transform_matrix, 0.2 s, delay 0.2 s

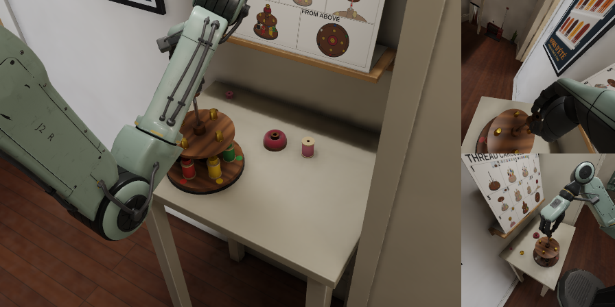R 477 199 247, 0 3 -100, 26 96 3, 15, tips 19 40 148, 32 74 150, 8 73 150, -13 51 67. Camera 41 -454 800, 44 56 -70, 73 -67 -8
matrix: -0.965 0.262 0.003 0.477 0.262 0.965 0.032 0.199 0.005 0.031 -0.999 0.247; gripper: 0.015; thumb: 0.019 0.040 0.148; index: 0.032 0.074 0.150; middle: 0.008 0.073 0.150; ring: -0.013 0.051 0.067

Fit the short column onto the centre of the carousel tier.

matrix: -0.965 0.261 0.008 0.477 0.261 0.965 0.032 0.200 0.001 0.033 -0.999 0.237; gripper: 0.000; thumb: 0.021 0.054 0.144; index: 0.029 0.066 0.147; middle: 0.008 0.066 0.147
